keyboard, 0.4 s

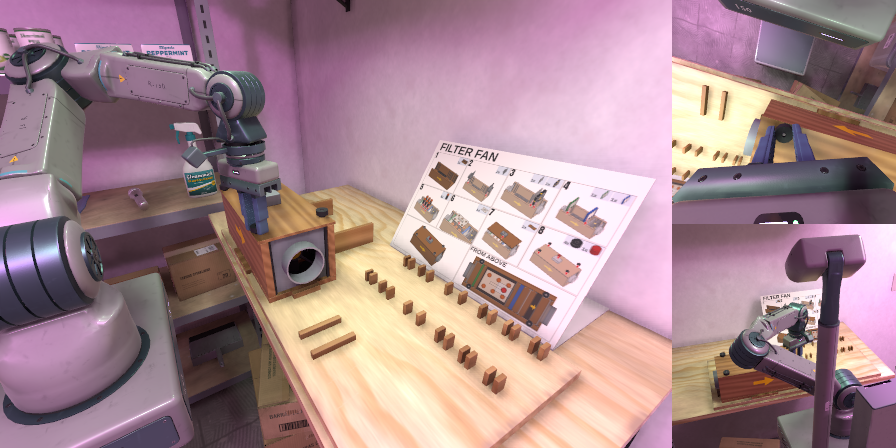R -157 242 523, 0 100 0, -79 0 62, 23. Base. Camera 416, -2 42 91, 100 4 0

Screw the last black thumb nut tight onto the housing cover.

> d1 w1 z11
